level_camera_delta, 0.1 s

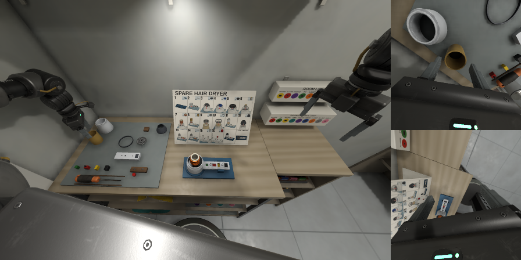R 396 298 281, 0 100 0, 52 0 -86, 110. L -569 538 453, 0 100 0, 49 0 -87, 67. Base. Camera 639, 0 76 65, 100 0 0

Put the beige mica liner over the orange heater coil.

L500504500
